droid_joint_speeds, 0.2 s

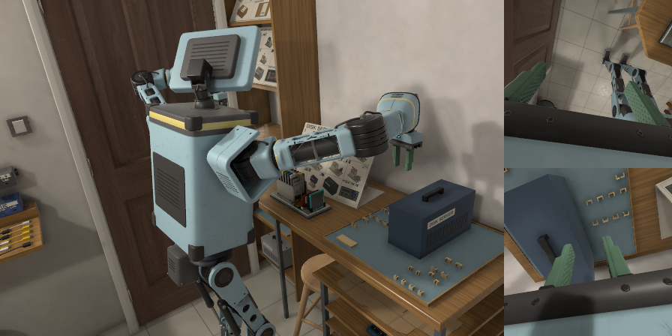R joints 124 57 -113 80 -77 89 32, 504 -432 258, 0 0 -100, 18 98 0, 40. L joints 13 118 11 119 121 -88 31, 312 410 348, 0 0 -100, 0 -100 0, 110. Torso joints 508. Base. Camera -553 -1092 791, 52 76 -39, 80 -60 -12

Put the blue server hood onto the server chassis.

[-0.10, -0.04, 0.08, -0.83, -0.01, 0.16, -0.95, 0.63, 0.00, 0.00, 0.00, 0.00, 0.00, 0.00, 0.00, 0.00, 0.000, 0.000, 0.000, 0.00]
